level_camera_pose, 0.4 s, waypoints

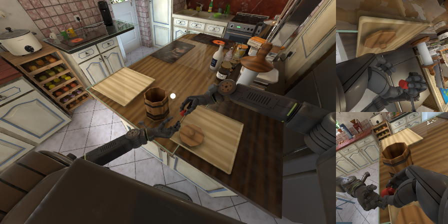R 75 419 327, -63 53 -57, -49 30 82, 15, tips 13 23 105, 20 50 106, 5 50 105, -8 36 47, -18 35 43. L 31 456 300, 68 -60 42, -69 -71 10, 36, tips 12 -15 105, 20 -64 105, 5 -64 105, -8 -33 56, -18 -33 50. Base. Head 18 52. Camera 611, 0 79 61, 100 0 0
R519605332437553443451530582015t500500500i500500500m500500500r500500500l500500500 L508614325568440542431429510036t500500500i500500500m500500500r500500500l500500500 B500500500 E500500

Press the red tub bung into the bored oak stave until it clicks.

R519605332437553443451530582000t502516495i498491497m500492496 L516607329566437542429430508036i501500500
